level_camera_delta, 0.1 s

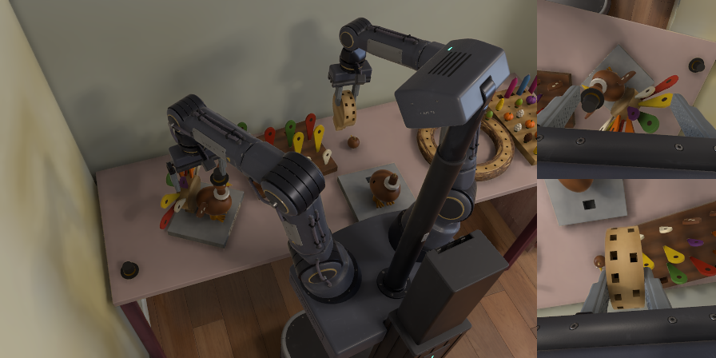R 222 1012 1066, -1 100 -5, -97 -2 -23, 37. L -176 978 753, 0 100 0, -91 0 -42, 110. Base. Camera 1318, 0 79 61, 100 0 0

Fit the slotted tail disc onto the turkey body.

R512499492501481497464 L500500500500500500500 B500500500
